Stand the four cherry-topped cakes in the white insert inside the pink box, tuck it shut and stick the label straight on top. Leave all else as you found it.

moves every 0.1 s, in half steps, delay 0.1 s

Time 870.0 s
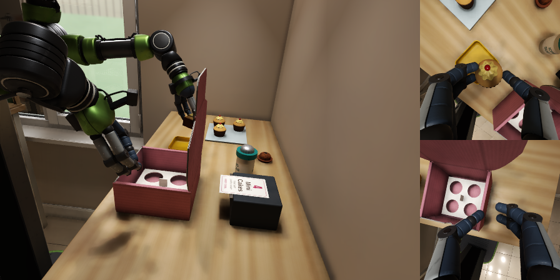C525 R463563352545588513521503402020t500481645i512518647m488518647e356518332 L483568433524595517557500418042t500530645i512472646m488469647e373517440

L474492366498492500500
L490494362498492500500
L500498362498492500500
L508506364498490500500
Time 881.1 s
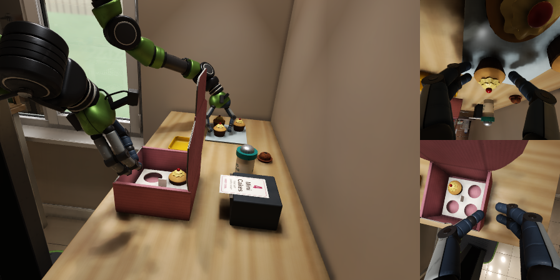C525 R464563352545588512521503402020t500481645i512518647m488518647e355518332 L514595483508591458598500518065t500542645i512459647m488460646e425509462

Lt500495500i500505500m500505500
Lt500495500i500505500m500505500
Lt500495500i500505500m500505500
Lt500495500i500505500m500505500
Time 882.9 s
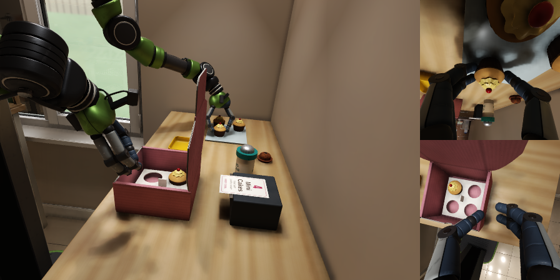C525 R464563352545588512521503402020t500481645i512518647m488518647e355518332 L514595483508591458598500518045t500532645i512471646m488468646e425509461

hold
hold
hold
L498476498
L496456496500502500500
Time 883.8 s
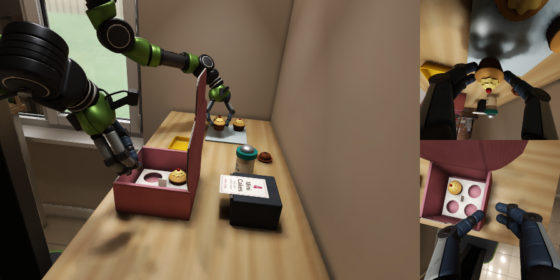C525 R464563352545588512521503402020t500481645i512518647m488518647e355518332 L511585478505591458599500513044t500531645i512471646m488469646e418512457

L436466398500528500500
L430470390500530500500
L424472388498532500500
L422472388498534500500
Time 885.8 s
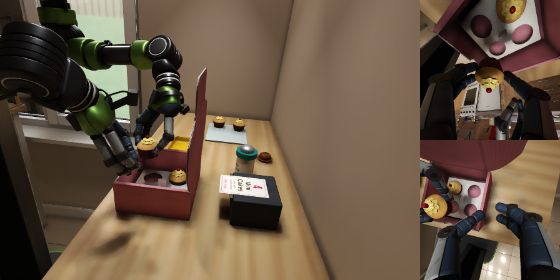C525 R464563352545588513521503402020t500481645i512518647m488518647e356518332 L464570378469591472568501427044t500531645i512471646m488469646e389518440

L496516466
L496508486500504500500
hold
hold
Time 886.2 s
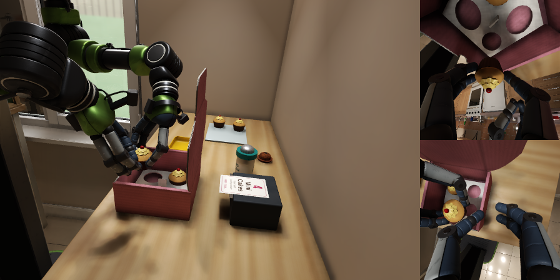C525 R463563352545588513521503402020t500481645i512518647m488518647e355518332 L464572374468591473565501424044t500531645i512471646m488469646e392518439

Lt500497499i500503500m500502500
hold
hold
L500500502
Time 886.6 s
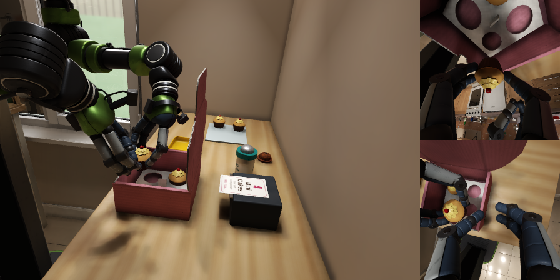C525 R463563352545588513521503402020t500481645i512518647m488518647e355518332 L464572374468591473565501424043t500530645i512472647m488469646e392518438

hold
L500500502
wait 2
L498520502
L498540502
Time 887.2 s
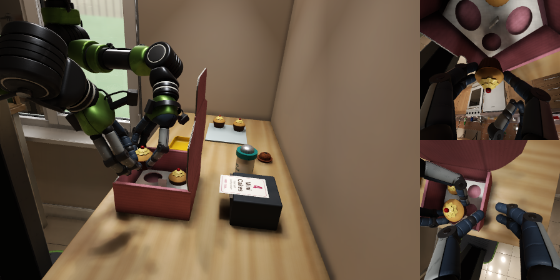C525 R463563352545588513521503402020t500481645i512518647m488518647e355518332 L464572374468591473565500424043t500530645i512472647m488469646e392518438

L498560502
L498566500
L498562502498500498500
L498554502
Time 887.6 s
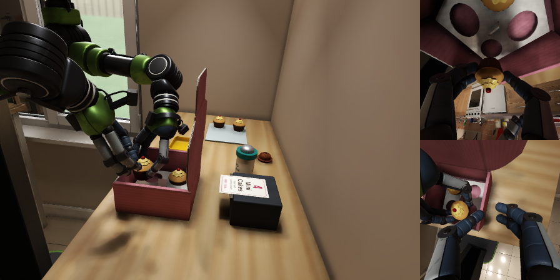C525 R463563352545588513521503402020t500481645i512518647m488518647e355518332 L464582374467591473565501424043t500530645i512472647m488469646e393518438

L498544502
L498538500
L498534500
L498530500t500498500
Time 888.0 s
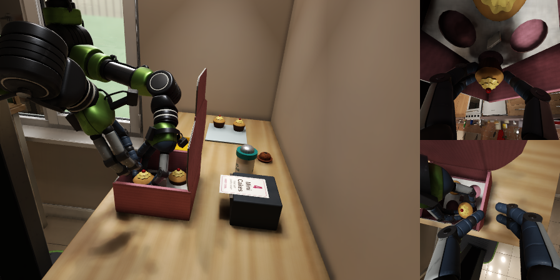C525 R463563352545588513521503402020t500481645i512518647m488518647e355518332 L464591374468591472565500424043t500530645i512472647m488469646e394518437

L498520500t500499500i500501500m500501500
Lt500501500i500499500m500499500
Lt500502500i500498500m500498500
Lt500504500i500496500m500496500
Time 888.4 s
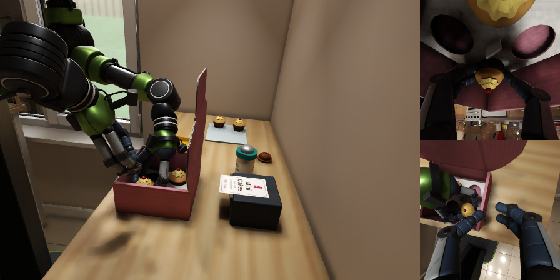C525 R463563352545588513521503402020t500481645i512518647m488518647e355518332 L464593374468591472565500424045t500532645i512471646m488468646e395518437

Lt500505500i500495500m500495500
Li500494500m500498500
Lt500502500i500494501m500499500
Li500494501
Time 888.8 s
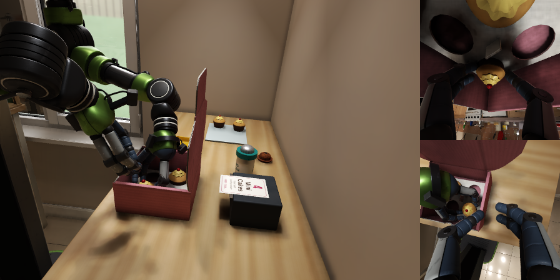C525 R463563352545588513521503402020t500481645i512518647m488518647e356518332 L464593374468591472565500424052t500536645i512469646m488465646e395518437

hold
L498500502i500495501
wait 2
R494500480 L498474500
R490500458 L498448500
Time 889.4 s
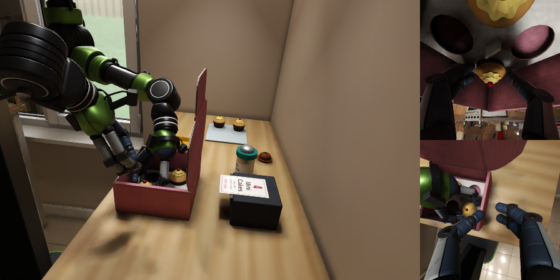C525 R463563351545588513521503402020t500481645i512518647m488518647e355518332 L464593374468591472565500424054t500536645i512464647m488465646e395518437

R486498446 L498422502502504496500i500498500
R486498450 L496416504502510494500t500504500i500496499m500496500
R490498466 L494416512504520488500t500506500m500494500
L494424522506530484500
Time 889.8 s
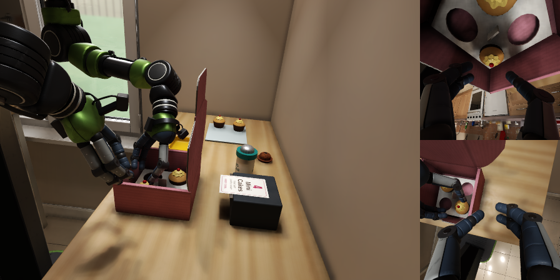C525 R461563343546588513521504402020t500481645i512518647m488518647e355518334 L464579375470592475561498421061t500539645i512461647m488462646e392518439

L494436534508538480500
L492448546510542480500i500499500
L490462556510542482500
L490472562512542484500
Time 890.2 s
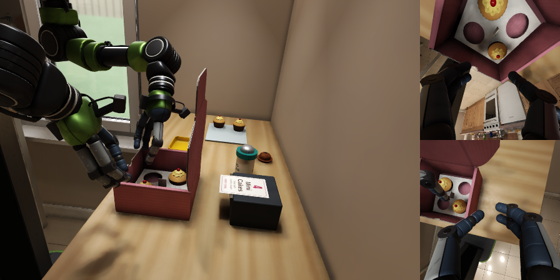C525 R461563342545588513521503402020t500481645i512518647m488518647e355518334 L463570382477596486540497409065t500542645i512459646m488459646e389518440

L490482568512542486500
L490490570514544486500
L490498574516544488500
L490502576516544488500
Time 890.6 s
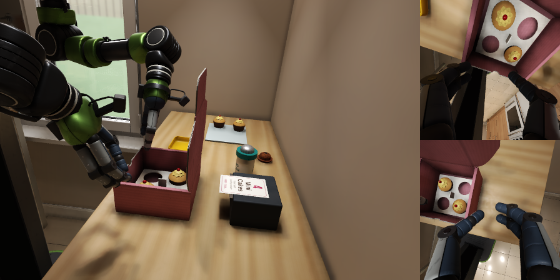C525 R461563342545588513521503402020t500481645i512518647m488518647e355518334 L461568396484599501512503401065t500542645i512459646m488459646e387518441

L490506578516544488500
L492508578518542490500
L490514578518542492500
L492516578520542492500
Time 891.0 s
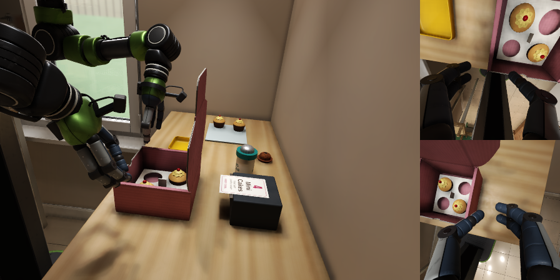C525 R461563342545588513521503402020t500481645i512518647m488518647e355518334 L461569408491599512490511401065t500542645i512459646m488459646e384518441

L494518578520544492500
L496518578520544492500
L496520576520542494500
L498524576522542496500
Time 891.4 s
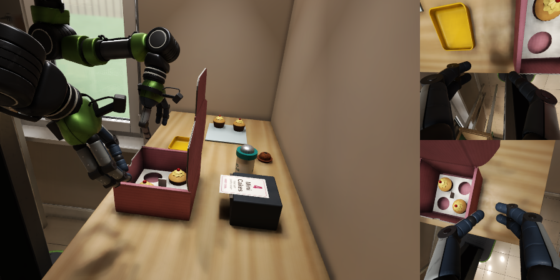C525 R461563342545588513521503402020t500481645i512518647m488518647e355518334 L460573424502597525463524410065t500542645i512459646m488459646e381518441

L500524572522542496500
L504524568522542496500
L506522562522542496500
L510522558522542498500
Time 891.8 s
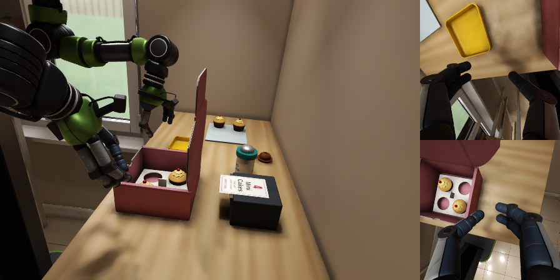C525 R461563342545588513521503402020t500481645i512518647m488518647e355518334 L461577434511593535446535424065t500542645i512459646m488459646e380518441

L512522552522544500500
L518520546522544500500
L524518540522542500500
L528514534520542502500
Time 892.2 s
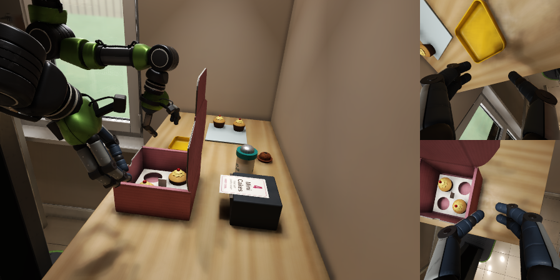C525 R461563342545588513521503402020t500481645i512518647m488518647e355518334 L465581444522588543427544448065t500542645i512459646m488459646e380518441

L534512526520542504500
L540510520520544506500
L546508514520544506500
L552504512518542508500
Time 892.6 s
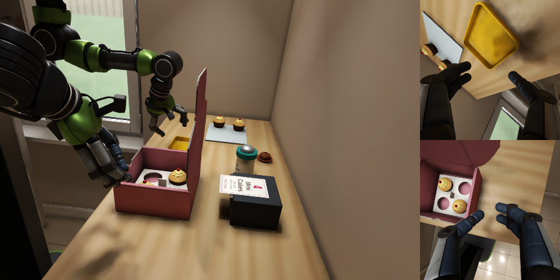C525 R461563342545588513521503402020t500481645i512518647m488518647e355518334 L472582447530584546416546471065t500542645i512459646m488459646e385518440

L556502512518542510500
L560498512516542510500
L564496514516544512500
L568494516514544512500
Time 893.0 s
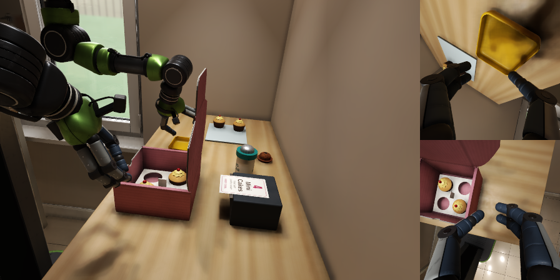C525 R461563342545588513521503402020t500481645i512518647m488518647e355518334 L484583450537581545409541502065t500542645i512459646m488459646e394518439

L572490524514544512500
L574488532514542512500
L576486542514542512500
L576486552514542514500
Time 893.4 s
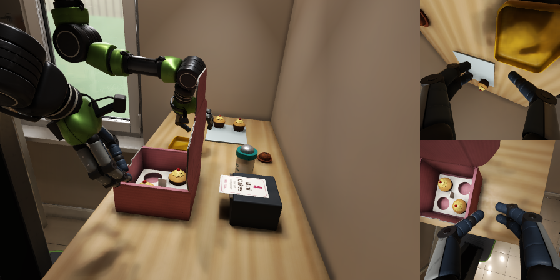C525 R461563342545588513521503402020t500481645i512518647m488518647e355518334 L496581454542581542409534525065t500542645i512459646m488459646e404517438

L574486562512544514500
L574484570512544514500
L572484576512544512500
L570484580512544512500
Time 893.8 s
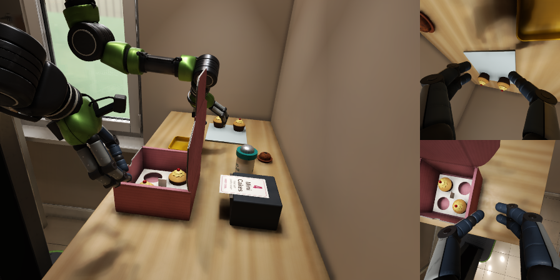C525 R461563342545588513521503402020t500481645i512518647m488518647e355518334 L509579465545582536417524550065t500542645i512459646m488459646e413515439

L566486584512544512500
L564488586510544512500
L560490586510544512500
L558492584508546512500
